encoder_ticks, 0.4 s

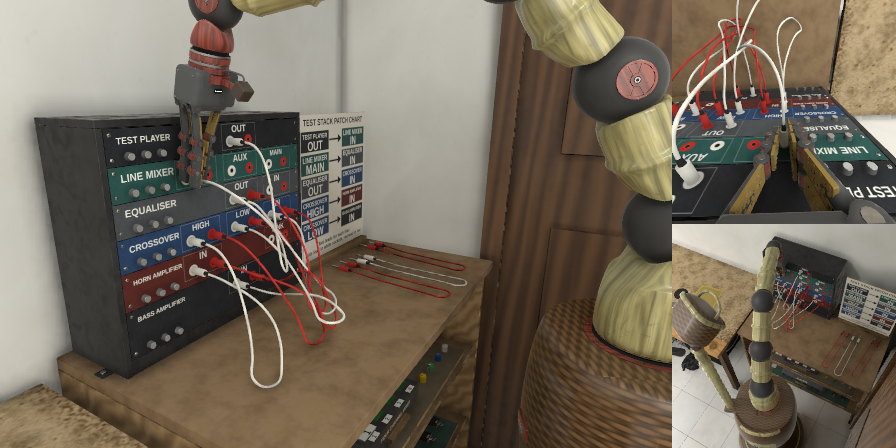R joints -1 28 8 66 -7 64 24, 783 -11 333, 26 -11 -96, 35 94 -1, 12. Torso joints 138. Base. Camera 397 724 461, 18 -95 -27, -98 -18 0
2033,2364,2137,2799,1967,2774,2324,12,138,0,0,2048

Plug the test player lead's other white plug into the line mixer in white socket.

2033,2354,2143,2811,1961,2747,2328,0,138,0,0,2048
